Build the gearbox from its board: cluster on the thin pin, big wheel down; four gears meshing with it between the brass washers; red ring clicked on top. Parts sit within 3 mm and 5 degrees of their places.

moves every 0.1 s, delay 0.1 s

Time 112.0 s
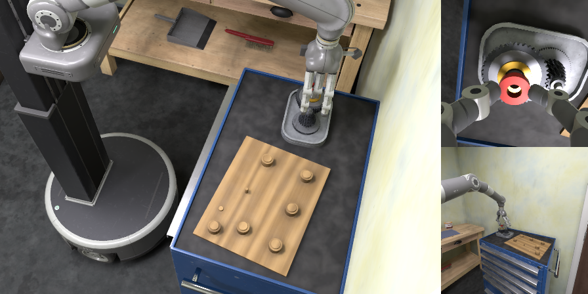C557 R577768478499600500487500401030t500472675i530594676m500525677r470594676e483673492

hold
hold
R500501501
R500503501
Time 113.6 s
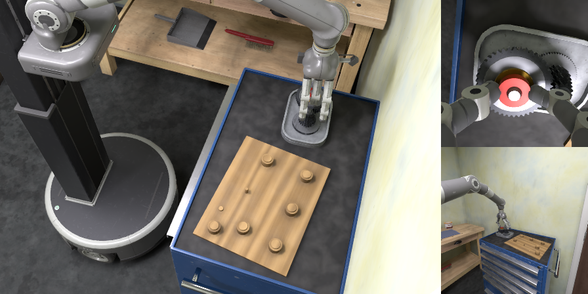C557 R576775478502600499487499401030t500472675i530594676m500525675r470594676e484675492

R500523500
hold
hold
R500517500
R500509500
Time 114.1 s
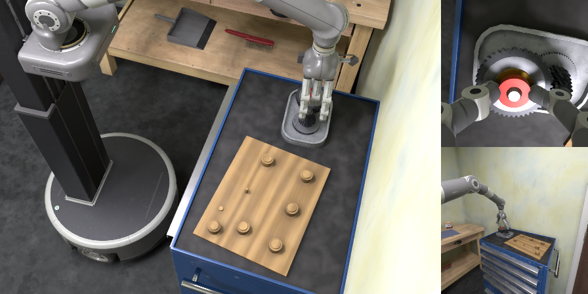C557 R576775478502600499486499401030t500472675i530594676m500525675r470594676e484676493

R500502500
R500497500
R500495500
hold
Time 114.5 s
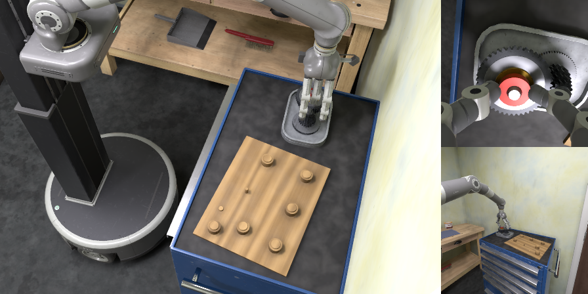C557 R576775478500600499487499401030t500472675i530594676m500526676r470594676e484675493

R500496500
hold
Rt500521492m500469487
R500498500t500510497m500484495
R500500500t500499500m500500501
Rt500498500m500501500
Rt500498500m500503500
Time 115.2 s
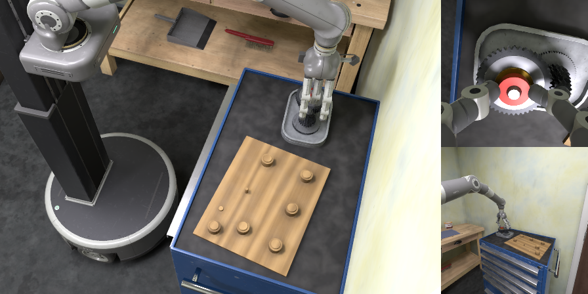C557 R576775477500600499487499401032t500470676i530594676m500526677r470594676e484675493

Rt500497499m500503499
Rt500492500i500510495m500509500r500510495
R499496500500500498500t500483500i500516491m500517500r500517491
R498489500500500495500t500481501i500521488m500519501r500517491
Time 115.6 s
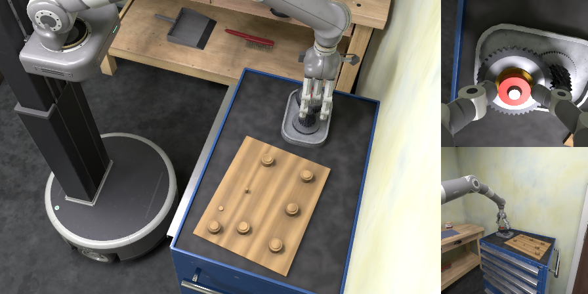C557 R577774478500600500487500401041t500467675i530596675m500531677r470596675e483675492

R493479500499500491500i500516490r500516489
R486472501499500488500i500511493m500508500r500514490e469448499
R480468503498500486500i500509493r500511491e462444500
R475470503498500486500i500507494r500507494
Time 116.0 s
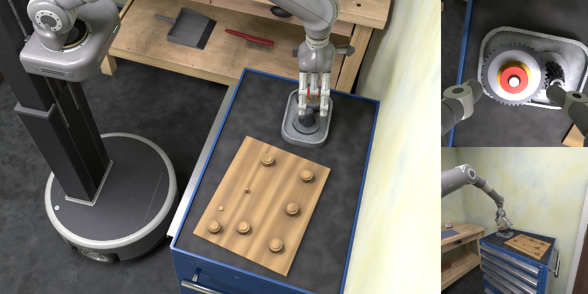C557 R574766478513599498487500401076t500449676i530617663m500549678r470617663e475659493

R471474504499500486500
R474483503499500488500r500505496
R481490501499500492500r500505496
R491496500499500496500
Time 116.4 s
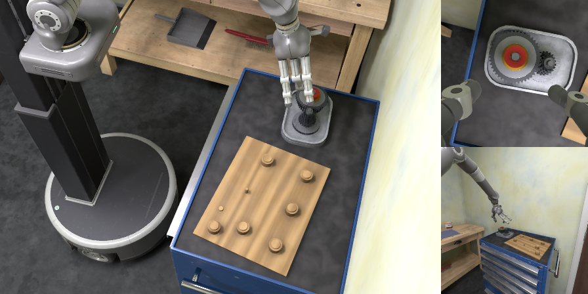C557 R563755479534594496487500401079t500448676i530624657m500551678r470620661e456638494

R498500500
hold
hold
hold
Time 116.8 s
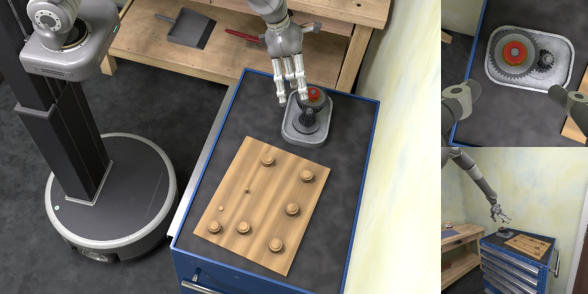C557 R561754480538592495487500401079t500448676i530624657m500551678r470625657e453635495

hold
hold
R500501500
hold
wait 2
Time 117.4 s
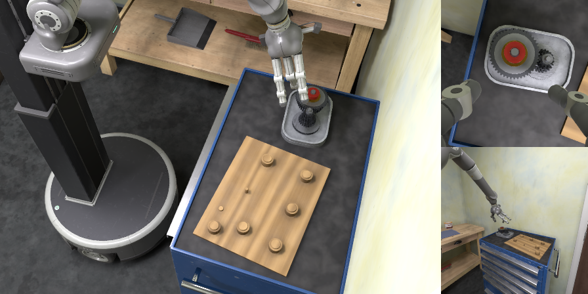C557 R561754480537593495487500401079t500448676i530624657m500551678r470625657e453636495

hold
hold
hold
hold
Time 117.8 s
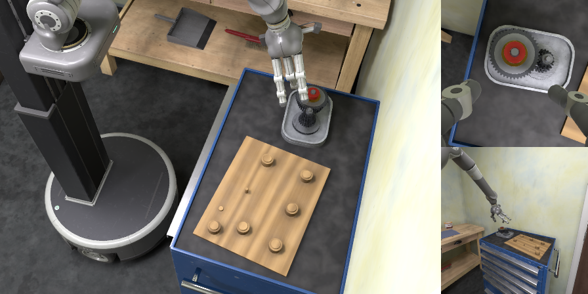C557 R561754480537593495487500401079t500448676i530624657m500551678r470625657e453636495

hold
hold
hold
hold
